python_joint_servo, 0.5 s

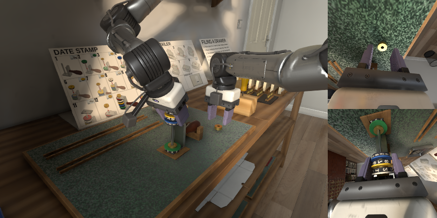R joints 44 27 -79 94 78 -96 64, 341 -95 946, -55 -1 -84, 2 -100 0, 46. L joints 41 3 -116 106 35 -84 116, 142 -64 883, 0 0 -100, 3 100 0, 45. Torso joints 550. Base. Camera 719 208 1157, -69 -62 -37, -67 74 1
right.servo_j([0.761, 0.466, -1.380, 1.633, 1.365, -1.674, 1.123])
right.gripper.move(0.046)
left.servo_j([0.712, 0.061, -2.019, 1.851, 0.609, -1.467, 2.019])
left.gripper.move(0.045)
torso.move(0.550)
base.move(0.000, 0.000, 0.000)

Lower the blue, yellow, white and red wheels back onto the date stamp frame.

right.servo_j([0.744, 0.451, -1.390, 1.580, 1.342, -1.648, 1.087])
right.gripper.move(0.038)
